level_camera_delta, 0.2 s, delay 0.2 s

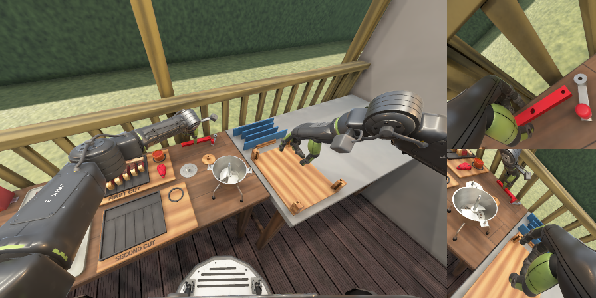R 218 345 301, 0 100 0, -58 0 81, 27, tips 15 22 124, 21 94 126, 6 33 110, -12 70 122, -28 72 109. L -152 522 576, -1 100 3, 35 3 -93, 18, tips 15 -23 124, 16 -70 126, 6 -43 74, -10 -40 66, -21 -39 60. Base. Camera 560, 0 72 69, 100 0 0

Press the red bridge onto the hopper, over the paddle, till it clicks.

R500500500500500500499t500500500i500500500m500500500r500500500l500501500 L509501507501500500499t500500500i500501500m500500500r500500500l500500501
